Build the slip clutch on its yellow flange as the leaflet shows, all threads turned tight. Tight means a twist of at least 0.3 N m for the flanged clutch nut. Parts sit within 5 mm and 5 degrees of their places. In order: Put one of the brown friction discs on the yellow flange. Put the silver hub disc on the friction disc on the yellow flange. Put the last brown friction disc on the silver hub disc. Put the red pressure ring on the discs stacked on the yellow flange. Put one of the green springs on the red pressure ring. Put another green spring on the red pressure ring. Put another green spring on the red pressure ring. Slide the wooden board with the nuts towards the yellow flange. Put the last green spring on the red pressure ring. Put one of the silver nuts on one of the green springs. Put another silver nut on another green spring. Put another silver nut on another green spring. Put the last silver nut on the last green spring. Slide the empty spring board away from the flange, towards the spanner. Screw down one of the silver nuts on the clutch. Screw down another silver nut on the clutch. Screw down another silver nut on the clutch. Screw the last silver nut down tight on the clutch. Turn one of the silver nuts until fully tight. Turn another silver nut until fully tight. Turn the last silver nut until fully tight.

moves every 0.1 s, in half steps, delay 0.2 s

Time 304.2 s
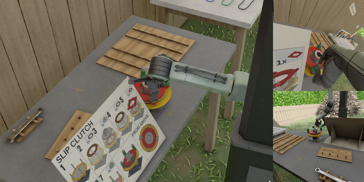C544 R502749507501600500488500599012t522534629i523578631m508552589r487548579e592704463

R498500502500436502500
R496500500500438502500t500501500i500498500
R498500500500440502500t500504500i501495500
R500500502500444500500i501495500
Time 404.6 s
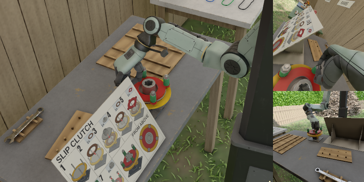C544 R478750521495600497409495458007t519536629i524572632m508552582r487548573e574696487

R499502506500530500500t509527485i505475483m500501497r500501497
R499502506500524502500
R499502506500516502500
Rt512527484m500501499r500502499
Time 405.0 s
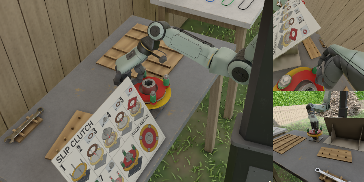C544 R478750520495600499402495480006t515537629i525572632m508553578r487549570e579699482

hold
hold
R499502506500514500500
R499502508500522500500
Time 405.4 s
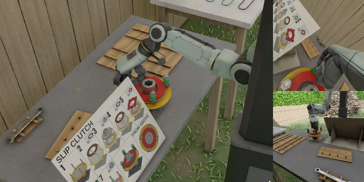C544 R478750520494600499401494487007t515537629i526571632m508554576r487552568e580699480

R499502508500516502500t513527484
R499502508500508502500
hold
hold
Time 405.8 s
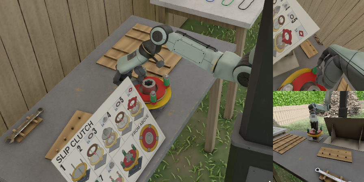C544 R478750520494600500400494497007t516537629i526571631m508554576r487552568e582700478

R499502508500514500500
R499502508500522500500
R499500510500516500500t512527483i504476484
hold
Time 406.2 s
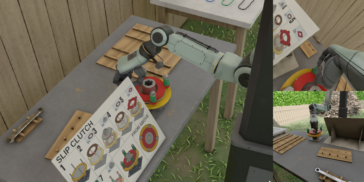C544 R478750520494600500400494503007t518537630i526571631m508554576r487552568e583701477

hold
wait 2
R499502514
hold
hold
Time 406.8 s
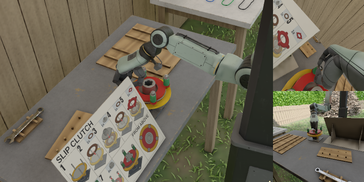C544 R478750520494600500400494506007t519537630i525571631m508554576r487552568e583701476

hold
R500502518500510500500
R502502518500514500500
R502502518500512502500t506527484i505475483
hold
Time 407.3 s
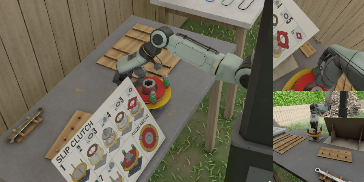C544 R478750520494600500400494508007t519537630i525571631m508554576r487552568e583701476

hold
R499502516500498500500
R499502512500494500500t505521489i503481488
R499502510500494502500t502508497i501493497
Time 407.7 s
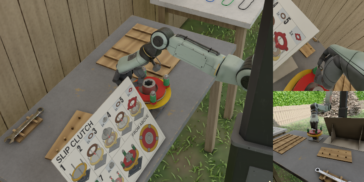C544 R478750520494600500401494512007t519537630i525571631m508554576r487552568e584701475

R501502506500494502500t499500500i500501500
R501502506500492500500t499499500
R501502506500492500500
R500500504498492500500t500498500i500501500
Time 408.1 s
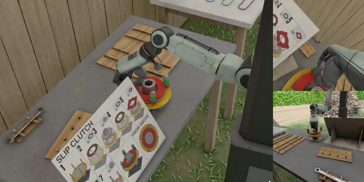C544 R478750520494600500400494507007t520536630i525571631m508554576r487552568e584701476

R500500500500490500500t499496500i499504500
R500500500500486500500t501494499i499509499m500499504r500499503
R498500502500480500500t502498499i498510499m500499507r500499506
R498500504500470500500t503501499i499504499m500500507r500499506
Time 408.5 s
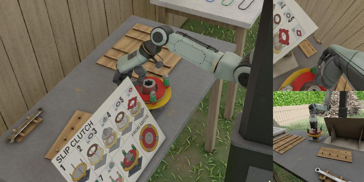C544 R478750521494600500400494500010t519534630i525573631m508554576r487552568e583701478

R501498506500462500500i499500500m500500507r500499507
R500498504500456500500m500500506r500499505
R500500500498454500500m500499506r500498505
R500500498498454498500i500499500
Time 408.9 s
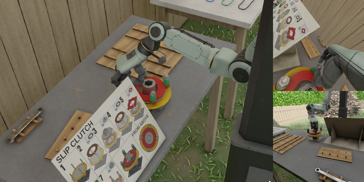C544 R478750521494600499403494478015t522532629i523580630m508553584r487550574e578698482

R500498498500458498500t500501500
R500498500500476500500
R500500500500492500500
hold
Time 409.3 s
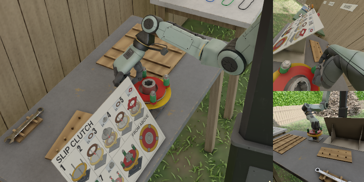C544 R478750521495600497416494446014t522533629i523579630m508552589r487548579e571693490

hold
hold
R502498502500502500500t500501500i500499500
Rt500504500i500495500
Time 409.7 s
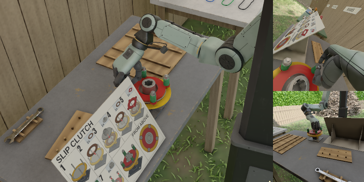C544 R478750521495600497418494443013t522534629i523579630m508552589r487548579e570693491

R500500500
Rt500504500i500495500
Rt500501500i500495500
Rt500498500i500495500
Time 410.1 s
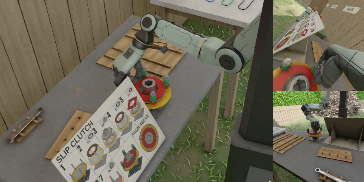C544 R478750521495600497418494444009t522536629i524575630m508552589r487548579e570693491

Ri500498500
Rt501508496i501492496m500500498r500500499
Rt502519491i503484490m500499496r500500496
Rt504526486i505478485
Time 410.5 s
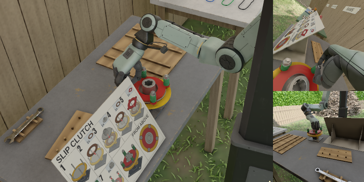C544 R478750521495600497418494444008t522535629i524571631m508552589r487548579e570693491

R502500500500502500500i505479486m500500496r500500496
R502500500500514500500t503527485i505477485m500500496r500500497
R500500500498526500500m500500496r500500497
R500500500498530500500m500500496r500501497
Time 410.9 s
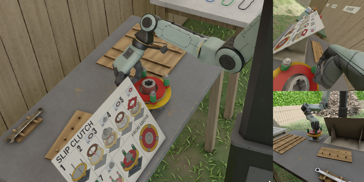C544 R478750521495600497417494444005t522537629i524571630m508552585r487548575e570693491

R500500500500530502500t505526485i505477485m500500496r500501497
R500500500500530502500
R500500500500532500500m500500497r500501497
R500500502500528500500
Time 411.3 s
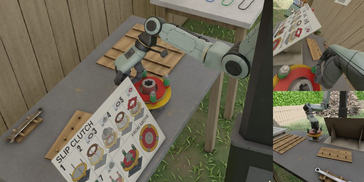C544 R478750521495600498407494463004t519538629i525570630m508552580r487549571e575696486

R500500502500524502500t509527484m500501498r500501498
hold
Rm500502499r500501499
hold
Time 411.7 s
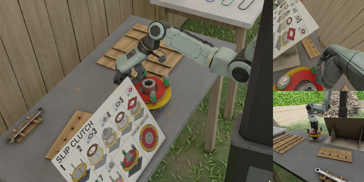C544 R478750521494600499402494483004t516538629i525570630m508552577r487550569e579699481

hold
R500502502500512500500
R500502502498520500500
R500502502498514500500
R500502502500506502500t512527483
